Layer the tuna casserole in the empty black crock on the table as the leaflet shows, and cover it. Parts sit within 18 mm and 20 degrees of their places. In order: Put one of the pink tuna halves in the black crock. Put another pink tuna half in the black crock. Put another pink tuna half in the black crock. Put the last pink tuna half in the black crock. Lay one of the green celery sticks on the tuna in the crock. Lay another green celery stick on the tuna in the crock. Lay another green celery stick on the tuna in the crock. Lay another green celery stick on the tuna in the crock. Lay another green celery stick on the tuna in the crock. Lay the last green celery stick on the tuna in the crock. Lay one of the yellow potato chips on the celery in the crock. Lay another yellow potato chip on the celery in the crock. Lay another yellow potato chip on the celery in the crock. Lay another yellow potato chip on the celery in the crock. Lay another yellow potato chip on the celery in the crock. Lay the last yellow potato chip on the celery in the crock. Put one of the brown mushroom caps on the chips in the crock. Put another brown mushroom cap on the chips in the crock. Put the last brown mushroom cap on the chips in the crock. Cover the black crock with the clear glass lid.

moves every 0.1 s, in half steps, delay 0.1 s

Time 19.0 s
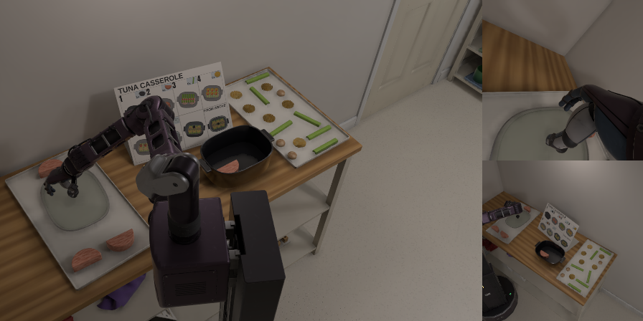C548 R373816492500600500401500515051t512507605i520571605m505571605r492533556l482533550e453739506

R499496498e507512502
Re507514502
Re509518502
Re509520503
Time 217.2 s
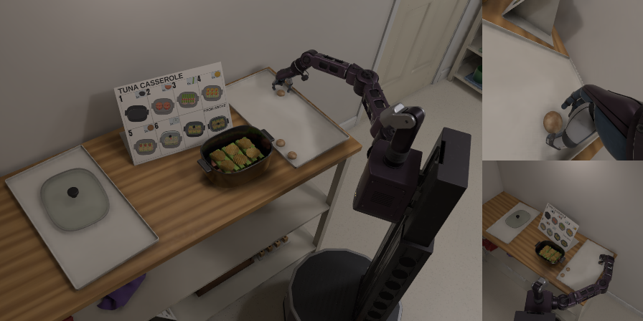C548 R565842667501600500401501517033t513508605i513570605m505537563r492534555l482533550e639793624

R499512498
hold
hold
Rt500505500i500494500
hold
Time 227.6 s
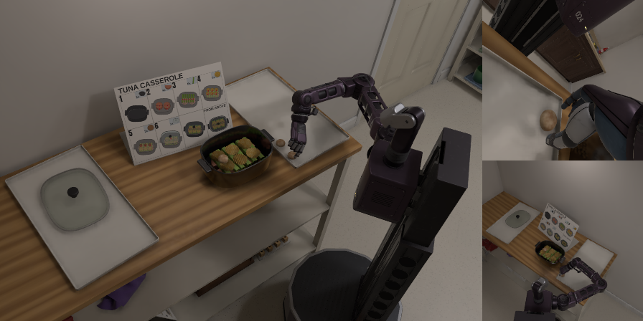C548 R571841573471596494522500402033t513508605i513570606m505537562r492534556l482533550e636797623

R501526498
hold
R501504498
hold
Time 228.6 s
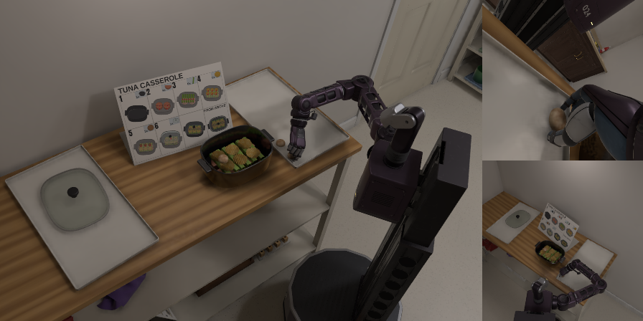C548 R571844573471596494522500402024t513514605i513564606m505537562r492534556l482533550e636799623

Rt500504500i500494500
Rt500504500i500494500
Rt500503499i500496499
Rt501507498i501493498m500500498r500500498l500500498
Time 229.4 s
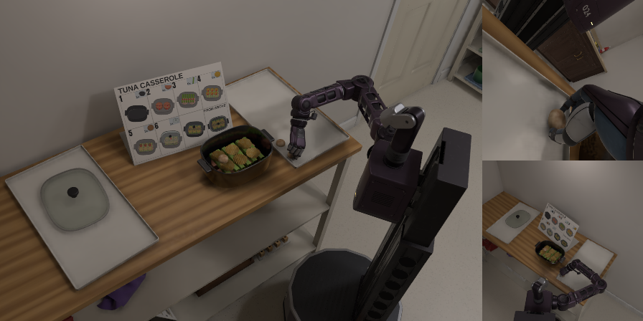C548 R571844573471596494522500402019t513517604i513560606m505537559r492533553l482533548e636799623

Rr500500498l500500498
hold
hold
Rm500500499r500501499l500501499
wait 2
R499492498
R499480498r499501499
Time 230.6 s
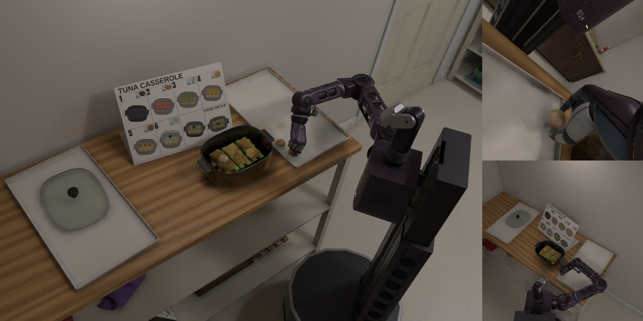C548 R571834573471596495519500402018t513517604i513560606m505537556r491535550l482534545e636795623

R481396491500528500500e493464498
R463400488500532500500e473462493
R431434479500534500500e448466488
R402472473500538500500
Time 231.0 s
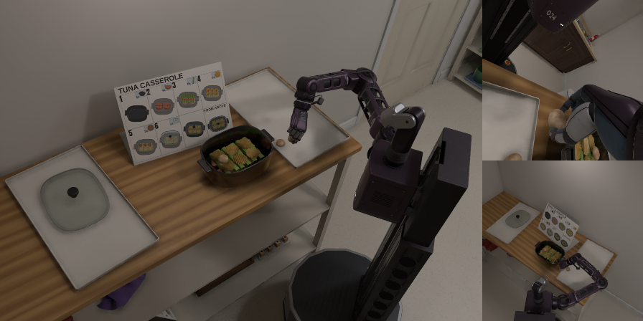C548 R565816572471596500500500400018t513517604i513560606m505537556r491535550l482534545e631787622

R386494469500538500500
R383500471501538502500
R384500470501538502500
R384500470501538502500e415478454
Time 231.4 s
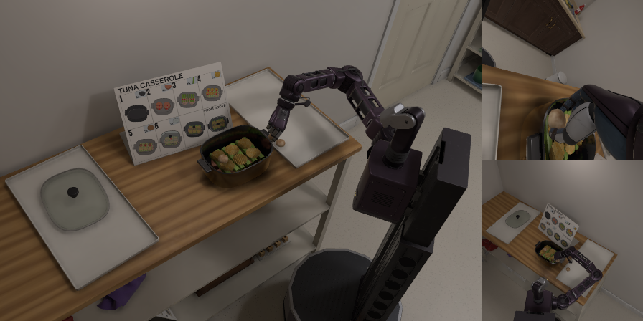C548 R540814565473596508471500404018t513517604i513560606m505537556r491535550l482534545e613784615

R386500469501534502500
R393504471503530503500
R413514476501524504500
R440522482501518502500
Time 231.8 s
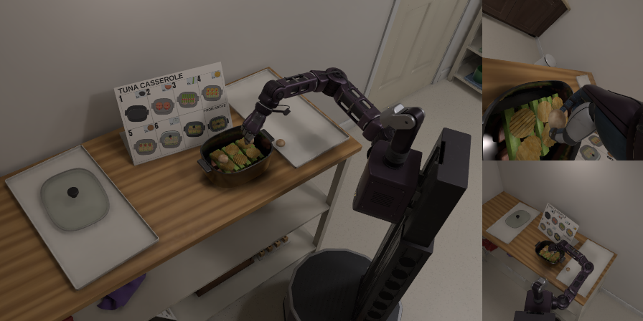C548 R521815560475596514453501412018t513517604i513560606m505537556r491535550l482534545e598781605

R470518492
R491508497
hold
hold
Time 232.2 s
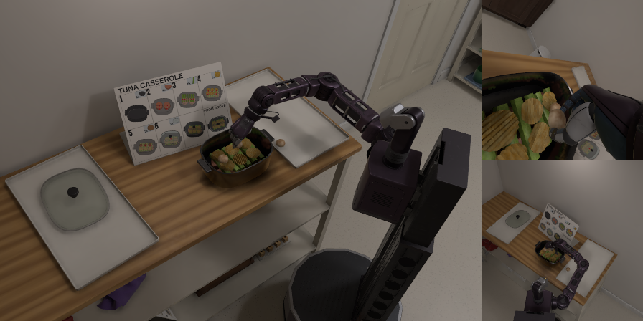C548 R515818559475596515448500415018t513517604i513560606m505537556r491535550l482534545e595782603

R501524498501500502500
R499548498
R500552500e499520504
R501542498
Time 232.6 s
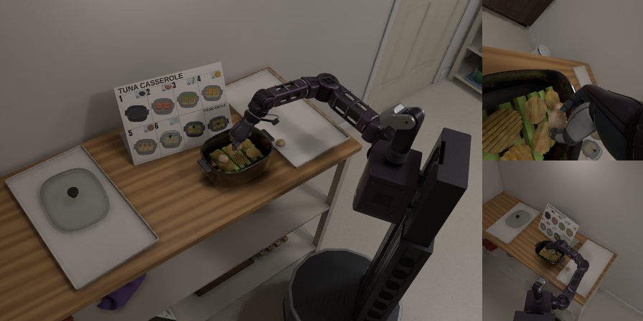C548 R515825559475596515448500415018t513517604i513560606m505537556r491535550l482534545e595785603

R503528497
R501520498t501505499i500495499
R501510498t500502500i500498500
Rt500499500i500501500
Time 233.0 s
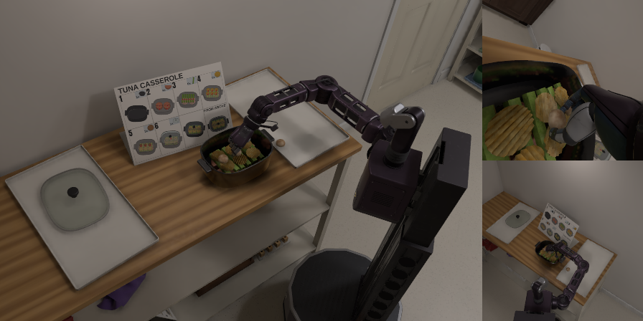C548 R515829559475596515448500415019t513517604i513560606m505537556r491535550l482534545e595787604

Rt500497500i501503500
Rt500495500i501505500
Rt500493500i500508500m500500503r500499502l500499502
Rt500496500i500505500m500500505r500499504
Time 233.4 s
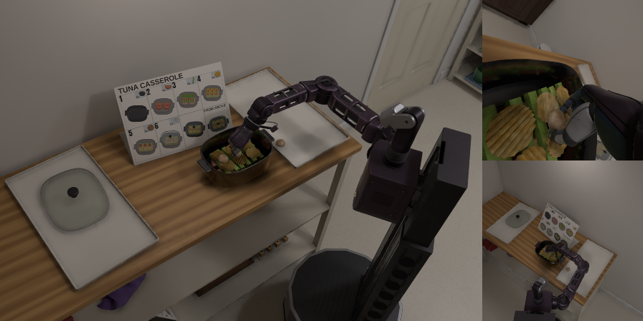C548 R515830559475596515448500415024t513513605i513564606m505537556r491535550l482534545e595787604

Rl501499503
Rm500500503r500500504l501499502
Ri499500500m500500502r500500502l501499502
hold
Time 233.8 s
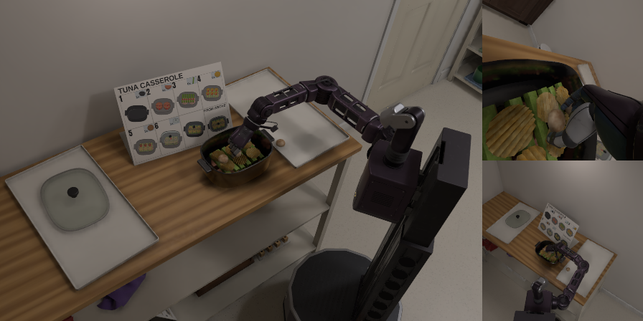C548 R515830559475596515448500415029t513511604i512568606m505537562r491534555l482532550e595787604

Rt500501500r500500501l500500501
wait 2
R501476498
R504452499t500497500i500503500
R515430508502496499500
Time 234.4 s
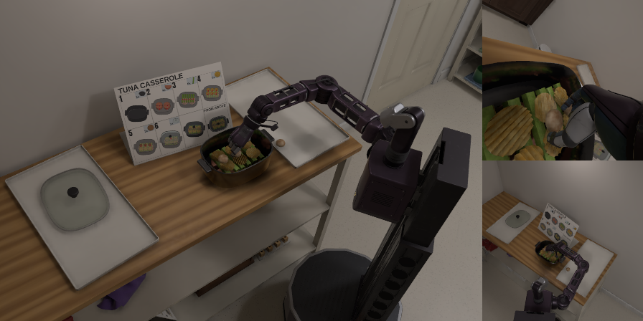C548 R516824559475596515448500414030t513510604i512569606m505537562r491534556l482532550e595785604

R533426519502490499500
R558448535500486500500
R580478549500484500500e571496550
R591496558500482500500
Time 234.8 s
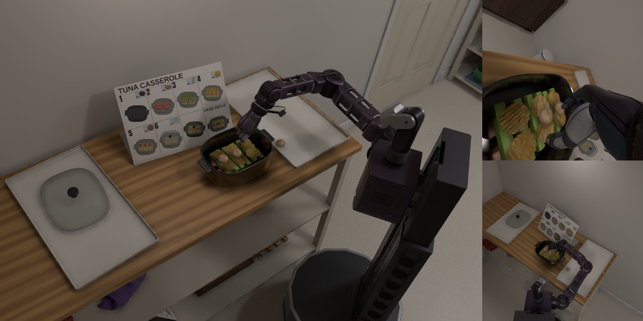C548 R528815568473595513457500410033t513508604i512571606m505537562r491534556l482532550e604782610

R594500557500480500500
R594500555499480498500
R594500557499482498500
R593502558499482498500
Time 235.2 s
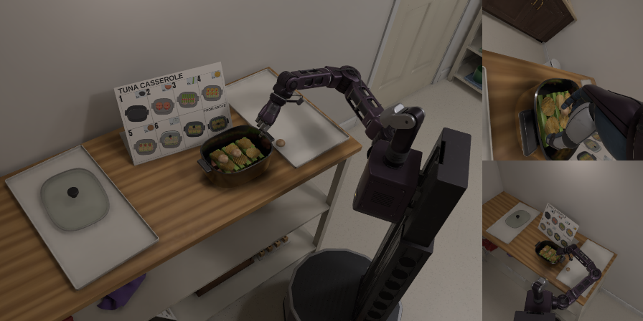C548 R544815578471595510468500405033t513508604i512571606m505537562r491534556l482532550e622786619

R589506555501482498500
R574532545501482498500
R552558533499484498500e553520509
R528568517499488498500
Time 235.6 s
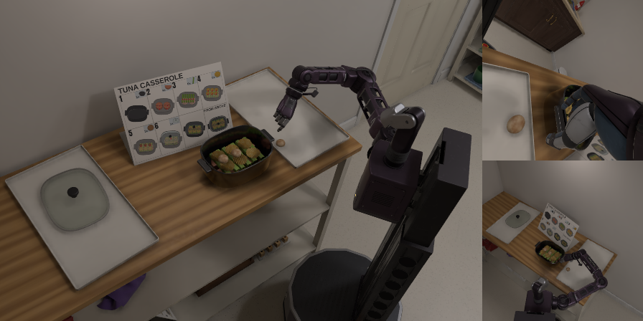C548 R559821588471595506479500402033t513508604i512571606m505537562r491534556l482532550e637790623

R510556505500492500500
R502536499
hold
hold
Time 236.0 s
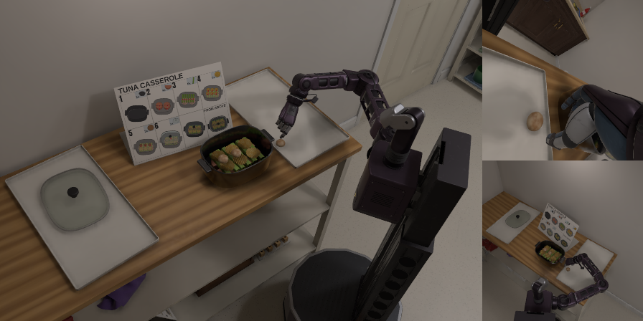C548 R560829589470595505483500401033t513508604i512571606m505537562r491534556l482532550e639792624

hold
R499532498
R499562498501498498500
R501568498
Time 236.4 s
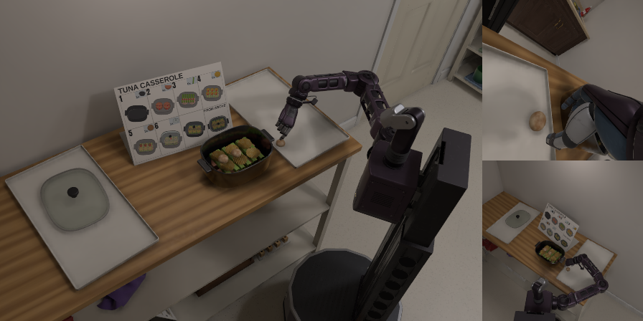C548 R560837589471596505483501401033t513508604i512571606m505537562r491534556l482532550e638794624

R501552498500500500500
R501538498
R501526498
R499512498
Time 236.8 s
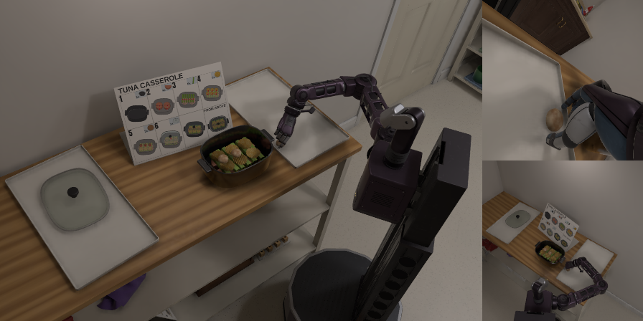C548 R560844589471596505483500401033t513508604i512571606m505537562r491534556l482532550e638797624

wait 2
Rt500505500i500497500
hold
Rt500505500
Rt500504500i500495500
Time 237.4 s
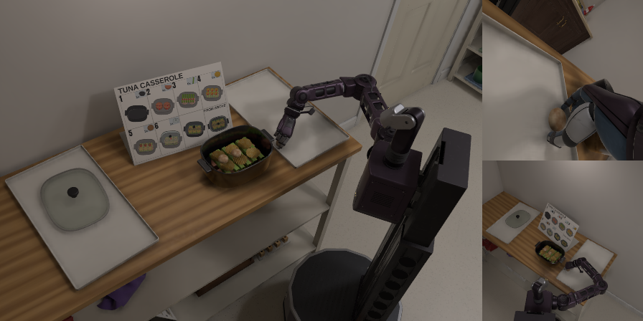C548 R560844589471596505483500401026t513513605i512567606m505537562r491534556l482532550e638798624

Rt500504500
Rt500504500i500494500
Rt500504500i500493500
Rt500504500i500493500
Rt500501500i501497500
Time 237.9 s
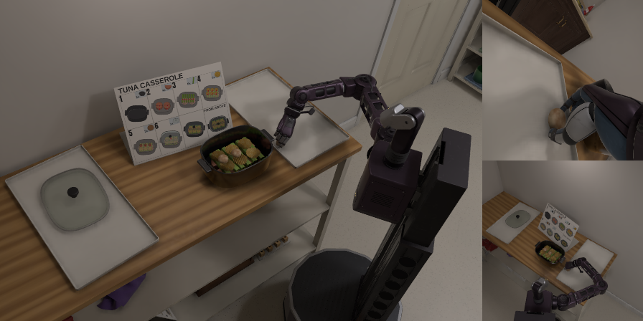C548 R560844589471596505483500401020t513516605i512561606m506537562r491534556l482532550e638798624

Rt500505499i501494498m500500499r500500499
Rt500506499i501493498m500500497r500500497l501500498
Rt501508498i501492498
Rt501508499m500500497
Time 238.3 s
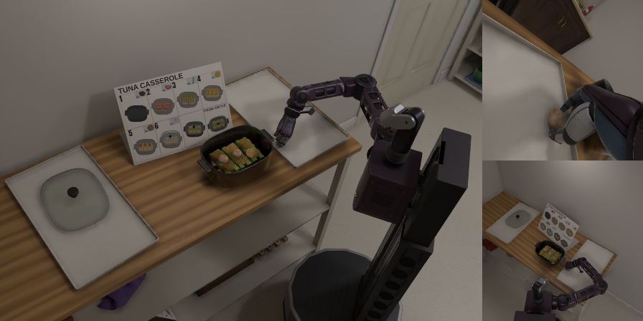C548 R560844589471596505483500401019t512517605i513560605m506537560r491534554l482533549e638798624

Rm500500497r500500498l500500498
Rt500507499r500500498
hold
hold
Rt501507499m500500499r500501498l500501499
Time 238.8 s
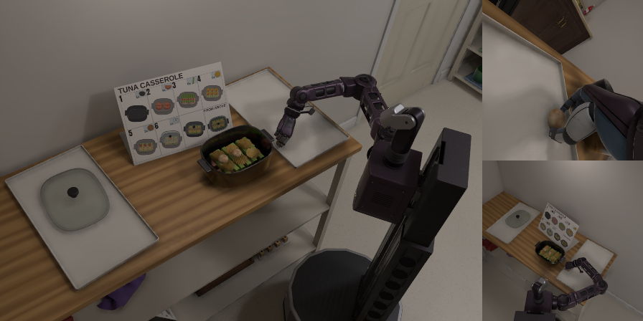C548 R560844589471596505483500401018t513518604i513560605m506537557r491534551l482533546e638798624

hold
hold
R501492498
R499482498
R499470498
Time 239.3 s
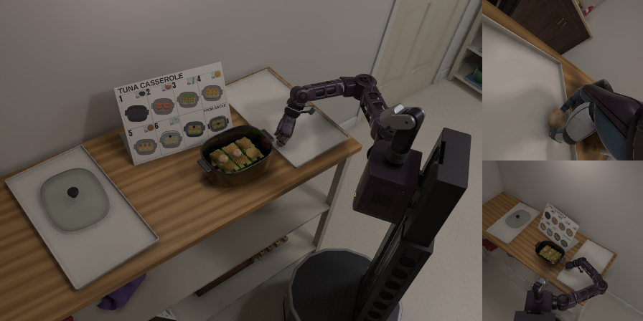C548 R560842589471596505483500401018t513518605i513560605m506537556r492535550l482534545e639797624

R499458498500502500500
R499436496500506500500
R496414495500512500500e502468499
R493400492502516499500e498460499
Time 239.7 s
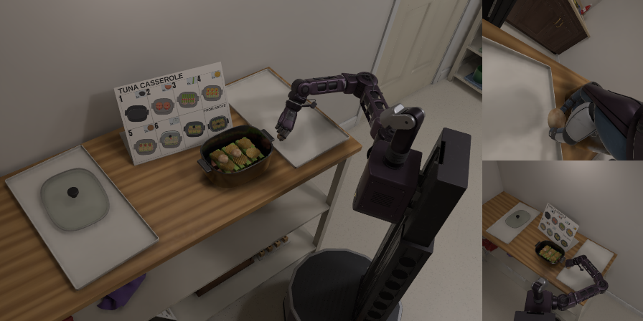C548 R560830589471596506479500402018t513518605i513560605m506537556r492535550l482534545e639793624

R483398486500520500500
R455426470500522500500
R427460453500522500500
R411486441500522500500
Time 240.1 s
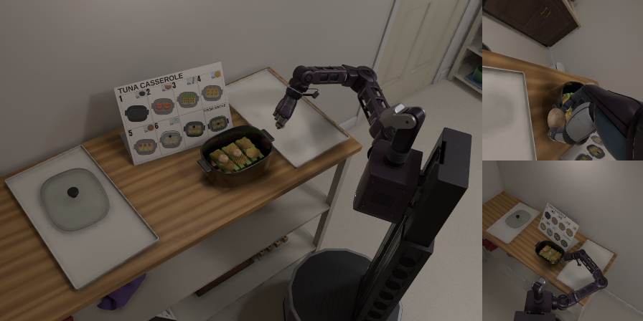C548 R550815582473596511463501407018t513518605i513560605m506537556r492535550l482534545e630787622

R406496438500522500500
R409500440500520500500e412480466
R414502442501518502500e420478462
R432512456501514502500
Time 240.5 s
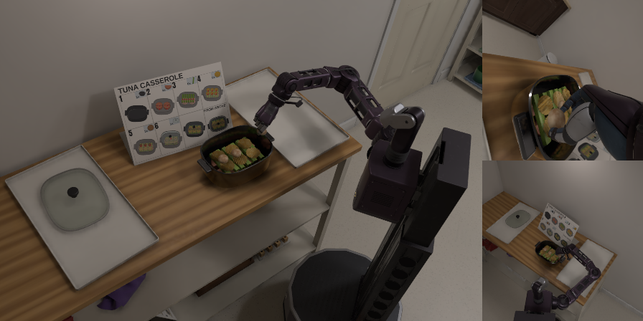C548 R534815572475596514452501412018t513518605i513560605m506537556r492535550l482534545e612782615

R453522470501510502500
R478518484501506502500
R493508492
hold
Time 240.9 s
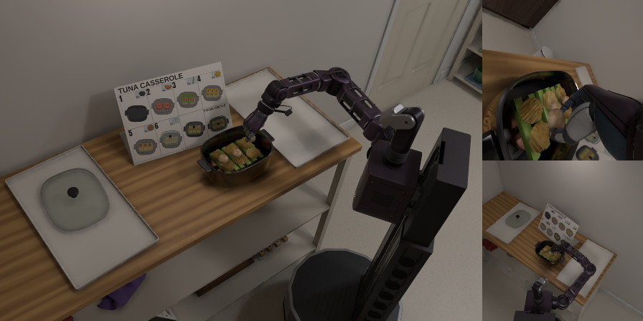C548 R527818568476596516448501415018t513518605i513560605m506537556r492535550l482534545e607783612

hold
R502524499
R502546499
R502552499
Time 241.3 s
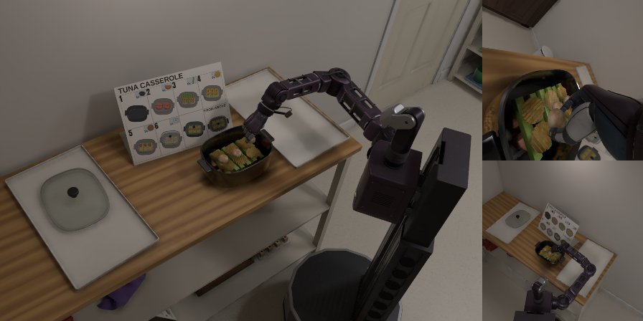C548 R527822568475596516448501415018t513518605i513560605m506537556r492535550l482534545e607785612

R499540498
R499528498
R501520498t501505499i500495499
R501510498t500502500i500498500
